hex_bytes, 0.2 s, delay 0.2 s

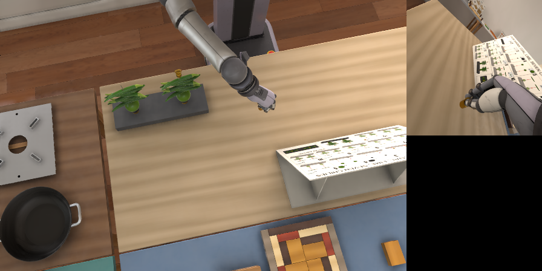R 152 999 421, 2 100 0, 93 -2 -38, 0, tips 12 35 105, 20 44 106, 5 46 105, -9 34 50. Base. Camera 1109, -3 95 31, 100 3 0

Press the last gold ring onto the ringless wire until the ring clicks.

6986826DD7DF7F19A1FFF800800800800800800800800800800800800800800800
